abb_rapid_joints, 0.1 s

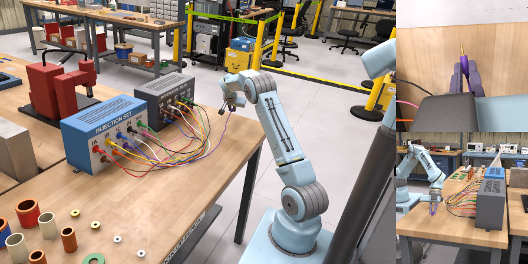R joints 34 45 -14 70 -28 50 35, 541 -505 949, 6 -50 -86, -99 -16 3, 11. Torso joints 446. Camera 37 811 1596, 40 -77 -50, -87 -49 6
MoveAbsJ [33.7,45.5,-13.8,70.3,-27.8,50.0,34.7], vmax, fine, tool0;
g_MoveTo 11.4;
Set_torso [445.9];

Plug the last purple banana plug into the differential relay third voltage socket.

MoveAbsJ [34.4,44.6,-9.8,68.0,-29.7,51.0,23.1], vmax, fine, tool0;
g_MoveTo 0.0;
